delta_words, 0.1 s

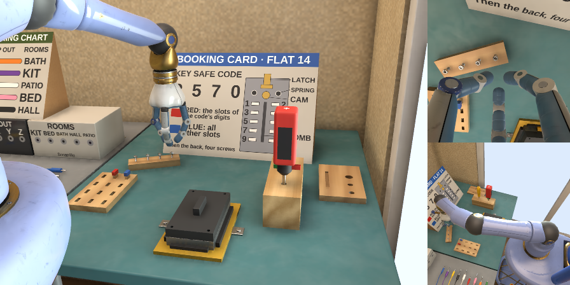R -126 357 965, 0 100 -1, 82 -1 -58, 18, tips 0 -17 146, 14 8 146, -15 9 146. Base. Camera 1197, -1 36 93, 100 4 0

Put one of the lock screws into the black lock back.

R left 4 down 16 away 21 tipaway 1 open 1t500499500i500500500m500500500
